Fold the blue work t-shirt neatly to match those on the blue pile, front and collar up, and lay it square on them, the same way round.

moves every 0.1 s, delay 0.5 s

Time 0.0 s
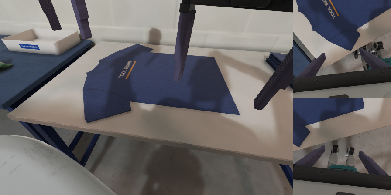C542 R531539297500600500584500445128e576485239 L448529348500600500583500445128e405482289 E534542

hold
B501500505
B505500517
B511500533
L499501501 B515501548
R499500501 L499501500 B518501558
L498500499 B520501565
B521501567
B520501564
B518501557
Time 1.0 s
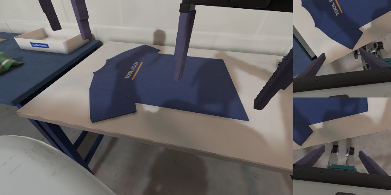C542 R531539297500600500584500445128e576485237 L448529348500600500583500445128e406482290 E534542

B514501547
B510501533
L501500500 B505500516
R501500499 L502500500
hold
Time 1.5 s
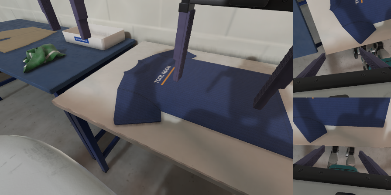C542 R530539297500600500584500445128e576485236 L447529348501600500583500445128e406483290 E534542

hold
hold
hold
hold
E490500
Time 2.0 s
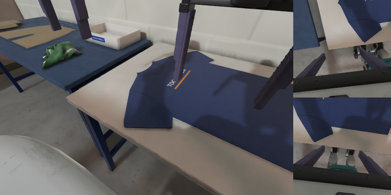C542 R531539297500600500584500445128e576485239 L448529348501600500583500445128e405483289 E534542

E464501
E434501
E411501
E409501
E428501
hold
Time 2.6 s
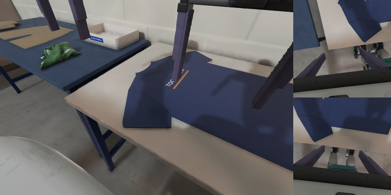C542 R529539298500600500585500447128e576485241 L445529346500600500585500447128e403482287 E532542

hold
hold
hold
hold
hold
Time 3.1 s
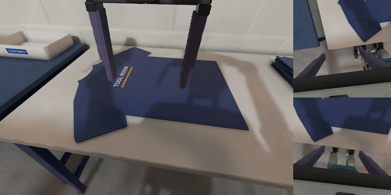C542 R498539303500600500599500487128e564485271 L401529313500600500599500486128e388482242 E508542

hold
R507501503500502500500 L502502504500502500500
R514502507500504500496 L504504509500504500496
R522504511500507500500 L507506514500506500500
R528505514500509500491 L509508517500509500491
R534506517500511500500 L511511521500511500500
R540507520500513500488 L512513525500513500495
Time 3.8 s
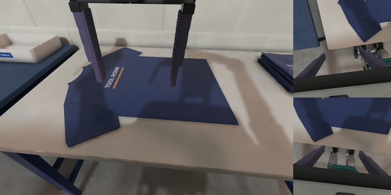C542 R495539303500600500600500490128e563485273 L398529310500600500599500490128e387482238 E506542

R543509521500514500500e527505496 L513514527501515500500
R545510522500515500495e525505495 L513515527501516500495e504507526
R544510522500516499500e524507497 L513516527500516500500e501512528
R542511521500517499494e521508498 L513517526500516500495e503512527
R540512520500517500500e519508497 L512518525501516500500
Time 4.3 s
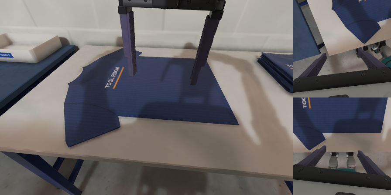C542 R510541311500600500596500473115e573487273 L403533319500600500596500473114e389482246 E506542

R538512519500516500495e517508498 L511517523501516500495
R536512518500516499500e514507499 L511517522500516500500e505512522
R534513517500516499495e512507499 L510518521500516499494e503514521
R531514515500516500500 L509518519501516499500e505511517
R529514514500517500495 L509517518501516500495e507509516
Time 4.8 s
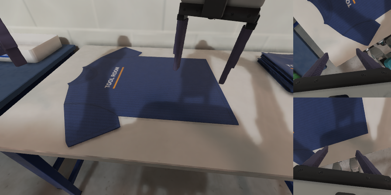C542 R535547323500600500584500445104e587490272 L410542334500600500584500445104e392486261 E506542

R527515514500517499500 L508518516500516500500
R524515513501516499494 L508519516500516500495
R522516511501516500500 L507519514501516500500
R521516510500516500495 L507518513501517500495
R519517509500516500500 L505519512501516500500
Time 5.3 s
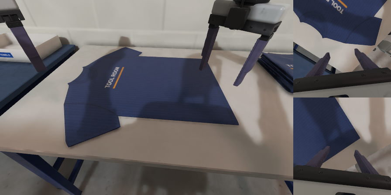C542 R554555333500600500563500422089e595495271 L416552346500600500562500422088e396492273 E506542

R516517509500516500495 L505519510500516500495
R514518507500516500500 L505519508500516500500
R512518506500516499496 L504520507500516500495
R509517505501515499500 L502519506500515500500
R506516504501514500497 L502516505501513500500
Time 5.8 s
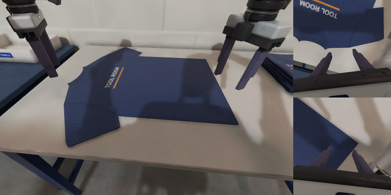C542 R566564339500600500535500406078e599500272 L420563354500600500534500406078e399497281 E506542

R505514502500512500500e500502501 L502513503501511500500
R503511502500509500500e499500501 L501512501500509500496
R501508501500506500500 L500509501500507500500
R501506500500505500500 L500506501500505500500
R501503500 L501503500500503500500
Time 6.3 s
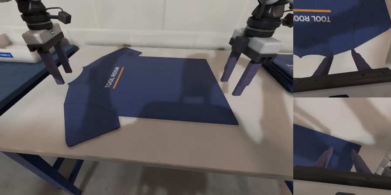C542 R573573343500600500505500400066e601504273 L422573358500600500505500400068e401503286 E506542

L500501500
L500500500
hold
R500501500
R500504501 L500503500
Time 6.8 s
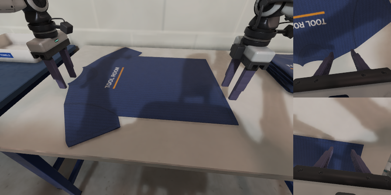C542 R574579343500600500490500400066e601505274 L422579359500600500490500400064e400505287 E506542

R501507501 L500507501
R502511502 L499512502
R503514502 L499514503
R503515502 L498515502
R502514501e505513503 L498515502
R502514501 L499514503
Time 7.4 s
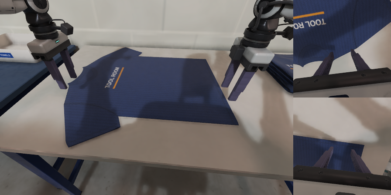C542 R574580344500600500490500400066e602506274 L422580359500600500490500401064e400506287 E506542

R503515502 L499514502
R503512502 L499512502
R502509501 L499509501
hold
L500501500
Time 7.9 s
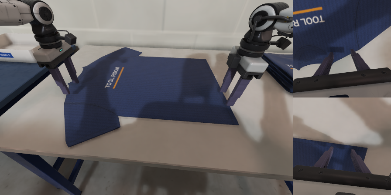C542 R576587345500600500490500400066e603510275 L421587360500600500490500401064e400509289 E506542

R500500500500500500497
R500500500
hold
hold
hold
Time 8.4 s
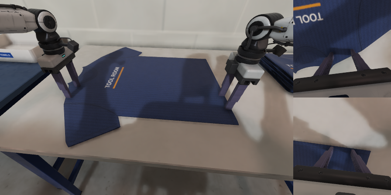C542 R577592345500600500490500400066e604513276 L421592361500600500490500401064e400511290 E506542

hold
R500501500 L500501500
R500503500 L500503500
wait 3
R500501500 L500501500
R500502500 L500502500
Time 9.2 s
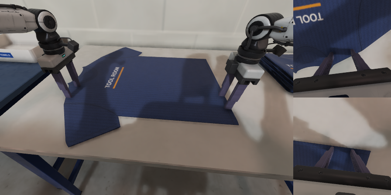C542 R577592345500600500490500400063e604513276 L421592361500600500490500401064e400511290 E506542

hold
hold
R500503500 L500503500
hold
R500503500 L500503500
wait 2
R500503500500500500493 L500503500499500500490
L500503500500500500490
L500503500500500500490
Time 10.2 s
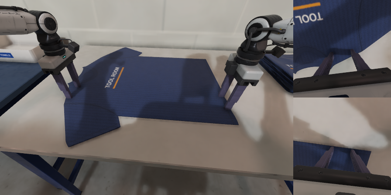C542 R577593346500600500490500400063e604514277 L421593361500600501490501401064e400512290 E506542

hold
hold
L499503500500500500504
R500503500500500500495 L499503500500500500497
hold
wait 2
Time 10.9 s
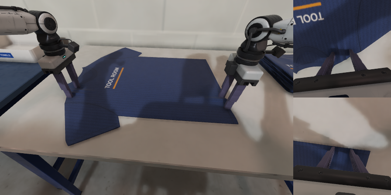C542 R577593345500600500490500400056e604513276 L421593361500600501490501401054e400512290 E506542

hold
hold
R500503500499500500493 L500503500499500500492
hold
hold
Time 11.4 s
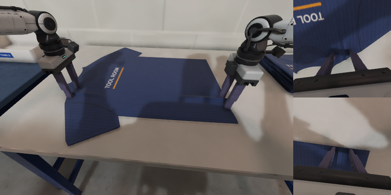C542 R577593345500600501490501400051e604513276 L421593361500600501490501401052e400512290 E506542

R500503500500500500504
hold
hold
R501503500500500500493 L500503500500500500495
hold
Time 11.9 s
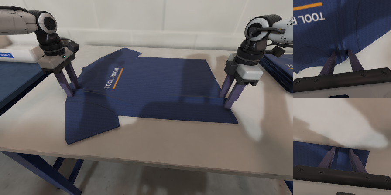C542 R577593345500600500490500400051e603514277 L421593361500600500490500401044e400512290 E506542

hold
R500503500499500500504
hold
hold
R500503500500500500494 L499503500499500501493
hold
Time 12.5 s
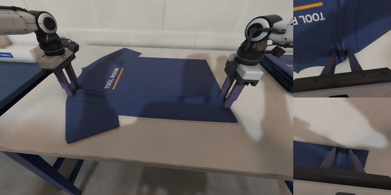C542 R577593346500600500490501400043e604513276 L421593361500600501490501401039e400512290 E506542

hold
L500503499500500500500
R501503500500500500494 L500503499500500500494
L499503500
hold
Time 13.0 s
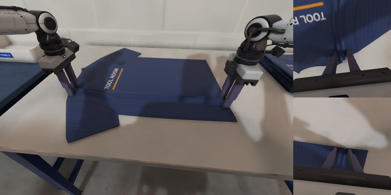C542 R577593346500600500490500400039e604514277 L421593361500600500490500401032e400512290 E506542

hold
R501503500499500500494 L499503500500500500494
hold
hold
hold
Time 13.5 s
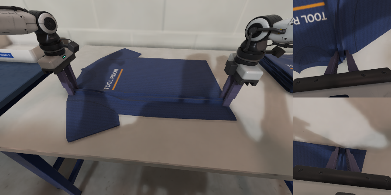C542 R577593346500600501490501400026e604514276 L421593361500600501490501401026e400512290 E506542

R500503500500500500494 L499503500499500501494
hold
hold
hold
R500503499500500500493 L500503500500500500493
hold
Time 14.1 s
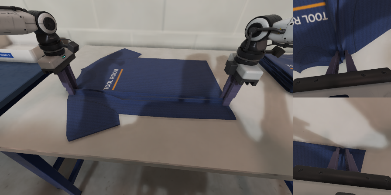C542 R577593346500600500490500400020e604514277 L421593361500600501490501401020e400512290 E506542

hold
R501503500499500500500
hold
hold
hold
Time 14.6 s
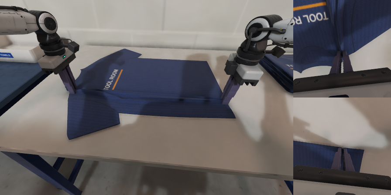C542 R577593346500600501490501400008e604514276 L421593361500600501490501401007e400512290 E506542

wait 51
R501499500500500500500 L499499500500500500500
R501495500502500499500 L499495500501500500500
R501488501503500499500 L500488501503500500500
R501481501504500500500 L500481501505500500500
R500477501505500500500 L499477501505500499500
R501474501506500499500 L499475501505500499500
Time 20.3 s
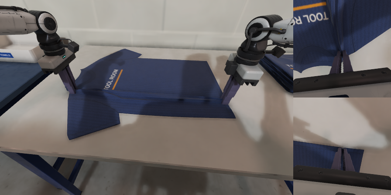C542 R577593346500600500490500400008e604514276 L421593361500600501490501401007e400512290 E506542

R501473501506500499500 L499473501506500499500
R501473500506500500500 L499473500506500500500
R500473500506500499500 L500473500506500500500
R500473500506500499500e502486488 L500474500506500499500
R500473499505500499500 L499474499506500499500
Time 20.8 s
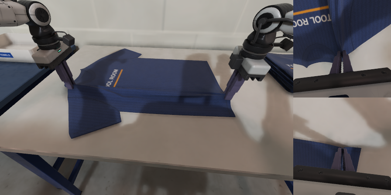C542 R577585346500600507490507401007e606510273 L421585361501600507490507401007e397508286 E506542

R501473499505500499500 L499473499506500499500
R501473499506500500500 L500472499505500500500
R500473498506500500500 L500473499505500500500
R500473498506500499500 L500473498506500499500
R500473499506500499500 L499473498506500499500
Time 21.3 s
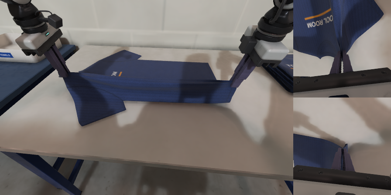C542 R577570346502598519491519402007e609503266 L421570361502598519490519402007e393502279 E506542

R500476498505500499500 L499475498505500500500
R501480498504500499500 L500479498504499500500
R500484499503500500500e501493492 L499485499504499500500
R500489499503501500500 L499489499503500500500
R500494499
